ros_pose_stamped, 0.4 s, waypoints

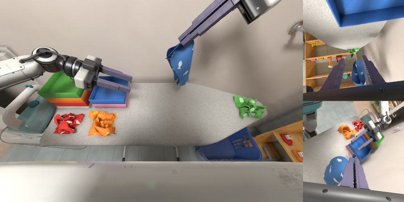R 444 -93 1213, -1 69 -72, 69 52 49, 3. L 440 96 1045, 1 -91 -42, 100 0 0, 50. Base. Head 0 55. Camera 142 0 1345, 57 0 -82, 0 -100 0
right_pose: {position: {x: 0.4442, y: -0.0930, z: 1.2129}, orientation: {x: -0.346, y: -0.861, z: -0.344, w: 0.142}}
right_gripper: {position: 0.0031}
left_pose: {position: {x: 0.4397, y: 0.0957, z: 1.0455}, orientation: {x: 0.594, y: 0.596, z: -0.381, w: 0.384}}
left_gripper: {position: 0.0503}
base: {forward: 0.0000, left: 0.0000, turn_left: 0.000}
head: {pan: 0.001, tilt: 0.959}

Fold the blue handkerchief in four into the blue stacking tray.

right_pose: {position: {x: 0.4455, y: -0.0949, z: 1.2142}, orientation: {x: -0.446, y: -0.797, z: -0.349, w: 0.211}}
right_gripper: {position: 0.0055}
left_pose: {position: {x: 0.4397, y: 0.0958, z: 1.0451}, orientation: {x: 0.594, y: 0.596, z: -0.381, w: 0.384}}
base: {forward: 0.0002, left: 0.0000, turn_left: 0.000}
head: {pan: -0.001, tilt: 0.958}
